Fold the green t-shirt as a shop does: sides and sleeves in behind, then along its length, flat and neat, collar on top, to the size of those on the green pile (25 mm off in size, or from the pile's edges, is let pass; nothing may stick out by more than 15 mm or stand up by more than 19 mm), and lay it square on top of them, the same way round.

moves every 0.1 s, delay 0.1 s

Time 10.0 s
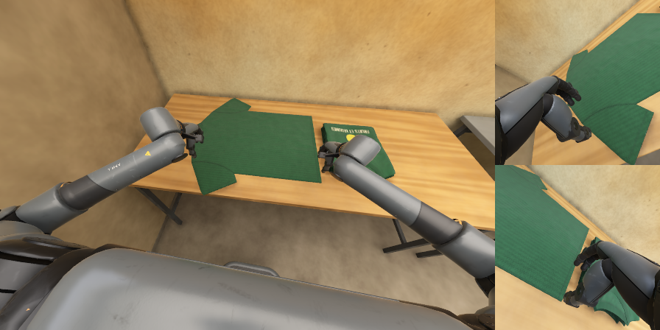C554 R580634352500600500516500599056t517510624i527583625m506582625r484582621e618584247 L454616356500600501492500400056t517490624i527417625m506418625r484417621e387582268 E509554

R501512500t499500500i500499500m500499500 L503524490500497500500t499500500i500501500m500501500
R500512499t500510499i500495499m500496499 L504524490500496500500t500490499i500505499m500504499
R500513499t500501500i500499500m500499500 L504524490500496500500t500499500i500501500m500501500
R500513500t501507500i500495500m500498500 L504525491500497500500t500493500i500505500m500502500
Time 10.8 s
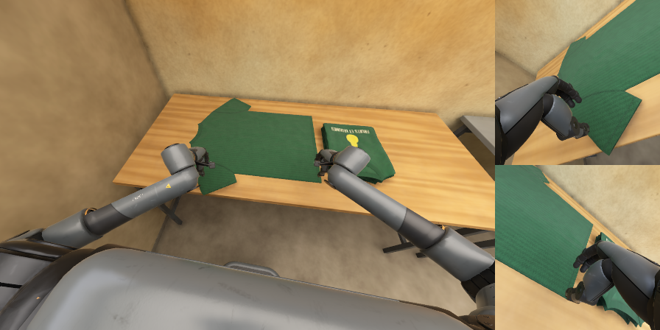C554 R580645352500600500516500599046t517516623i526578624m506578624r485579621e616588246 L457637347500600501502501400046t517484623i526422624m506422624r485421621e391592260 E509554

R500512500 L504524490499496500500e505507493
R500512500 L504525490500497500500
R500512500 L503523490500497500500
R500507500501500500500 L502514494
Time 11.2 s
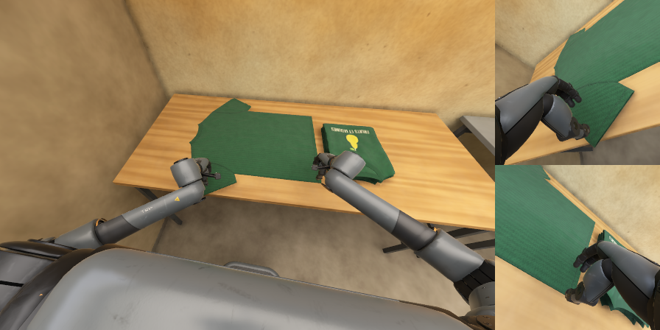C554 R580650352500600500517500599047t517515623i526578624m506579624r485579621e614591246 L459649343500600500508500400048t517485623i526422624m506421624r485421621e393596257 E509554

hold
hold
hold
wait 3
L499499500
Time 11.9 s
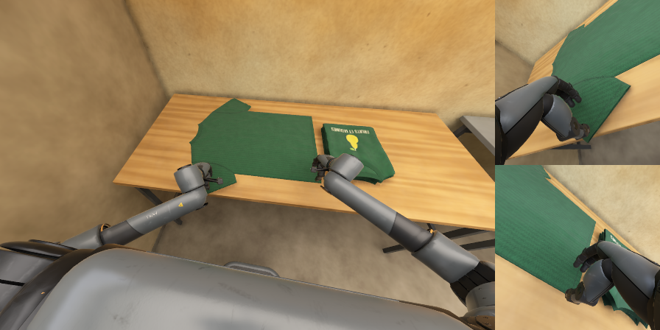C554 R580652352500600501517499599047t517515623i526578624m506579624r485579621e613591246 L459652342500600500509500400048t517485623i526422624m506421624r485421621e395598256 E509554

hold
L500500500
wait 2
R500502500 L501502501
R500504500 L501504501
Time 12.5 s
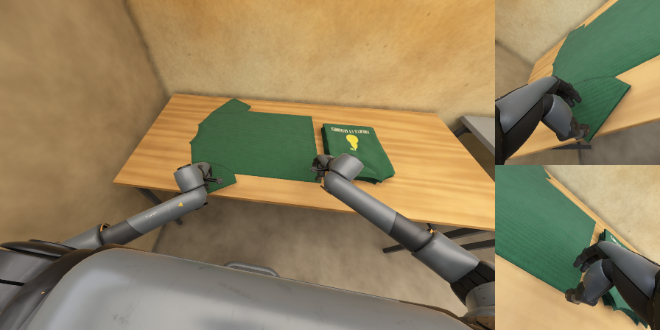C554 R580652352500600501517499599047t517515623i526578624m506579624r485579621e613591246 L459652342500600500509500400048t517485623i526422624m506421624r485421621e395598256 E509554

R500506500 L501505502
R500506501 L502505502
R500505501 L502505502
R500504501 L501505501
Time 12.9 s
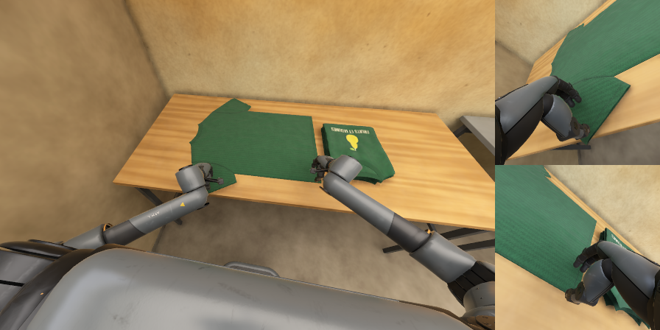C554 R580654352500600500517500599047t517515623i526578624m506579624r485579621e613592246 L460654342500600500509500400048t517485623i526422624m506421624r485421621e396599256 E509554

R500505500 L501505501
R500505500 L501505501
R501505501 L502505501
R501505501 L502506501
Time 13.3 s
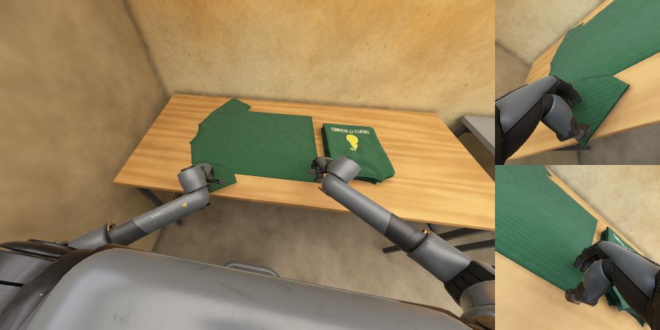C554 R580656352500600500516500599047t517515623i526578624m506579624r485579621e612593246 L460656343500600500509500400048t517485623i526422624m506421624r485421621e397600256 E509554

R501505501 L501506502501500500500
R500505500499500500500 L501505502
R500505500 L501504501
R500504501 L501504501
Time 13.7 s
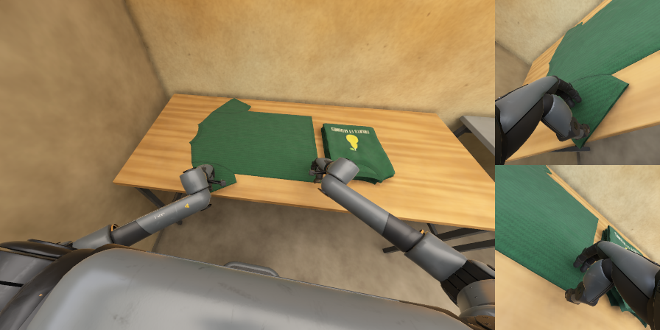C554 R580659353500600500516500599047t517515623i526578624m506579624r485579621e611594246 L461659344500600500509500400048t517485623i526422624m506421624r485421621e398601257 E509554

R500504501 L502505502
R501504501 L502505502
R501503501 L501503501
R500501500
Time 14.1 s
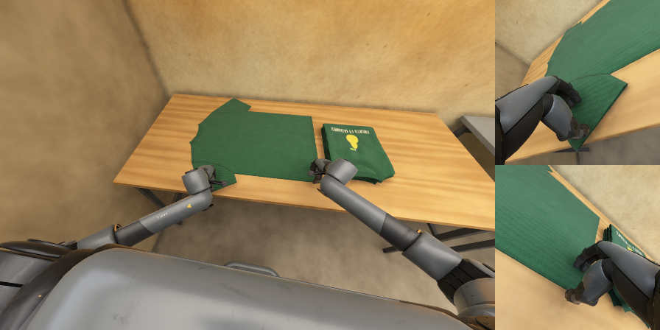C554 R581661353500600500516500599047t517515623i526578624m506579624r485579621e610595247 L462661345500600500509500400048t517485623i526422624m506421624r485421621e399602257 E509554

hold
hold
hold
R500501500 L500501500
R500503500 L500502500
